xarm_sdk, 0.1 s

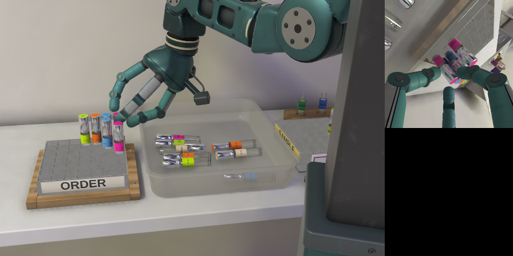R 260 438 89, -40 61 -68, -48 49 72, 29, tips 0 -23 152, 19 11 153, -20 12 152. Base. Camera -459 135 427, 88 21 -43, 24 -97 1
arm.set_servo_cartesian([259.8, 437.7, 89.1, 133.4, 5.7, -141.5])
arm.set_gripper_position(168)
arm.move_thumb(0.0, -22.8, 152.5)
arm.move_index(19.5, 11.2, 152.7)
arm.move_middle(-20.3, 11.7, 152.5)
base.move(0.0, 0.0, 0.0)

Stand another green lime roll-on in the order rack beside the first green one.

arm.set_servo_cartesian([263.0, 431.4, 101.6, 135.9, 7.2, -138.0])
arm.set_gripper_position(169)
arm.move_thumb(0.0, -23.0, 152.8)
arm.move_index(19.3, 10.9, 152.7)
arm.move_middle(-20.7, 12.1, 152.8)
